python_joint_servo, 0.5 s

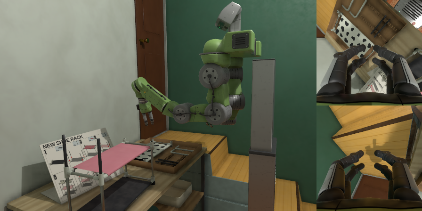R joints 62 -20 54 78 149 99 15, 313 -628 944, 23 -44 -86, 33 87 -36, 24, tips 18 -20 146, 18 20 146, -18 20 146, -18 -21 147. L joints -6 -6 80 50 90 -151 29, 521 44 1082, 5 -42 -90, -59 72 -37, 16, tips 18 16 147, 18 -16 147, -18 -16 147, -18 16 147. Torso joints 770. Base. Camera -182 1253 1373, 46 -88 -14, -89 -46 -3
right.servo_j([1.075, -0.351, 0.945, 1.369, 2.609, 1.725, 0.258])
right.gripper.move(0.024)
right.move_thumb(0.018, -0.020, 0.146)
right.move_index(0.018, 0.020, 0.146)
right.move_middle(-0.018, 0.020, 0.146)
right.move_ring(-0.018, -0.021, 0.147)
left.servo_j([-0.108, -0.111, 1.391, 0.865, 1.569, -2.641, 0.508])
left.gripper.move(0.016)
left.move_thumb(0.018, 0.016, 0.147)
left.move_index(0.018, -0.016, 0.147)
left.move_middle(-0.018, -0.016, 0.147)
left.move_ring(-0.018, 0.016, 0.147)
torso.move(0.770)
base.move(0.000, 0.000, 0.000)

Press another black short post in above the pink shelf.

right.servo_j([1.076, -0.334, 0.908, 1.393, 2.608, 1.730, 0.255])
right.move_ring(-0.018, -0.020, 0.147)
left.servo_j([-0.360, -0.048, 1.477, 0.707, 1.460, -2.769, 0.432])
torso.move(0.772)
